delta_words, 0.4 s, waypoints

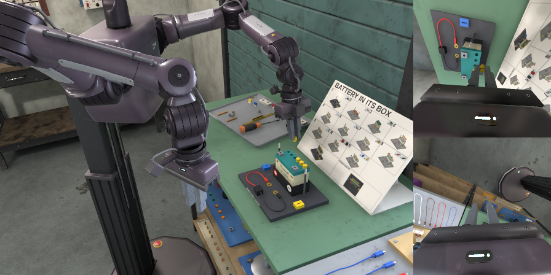R -67 520 576, 0 100 1, -75 -1 66, 21. L 243 636 1006, 8 98 -19, 91 0 41, 12. Base. Camera 814, -4 52 85, 100 8 0

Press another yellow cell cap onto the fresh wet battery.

R right 0 L left 6 down 19 near 39 cw 5 close 12 B500500500
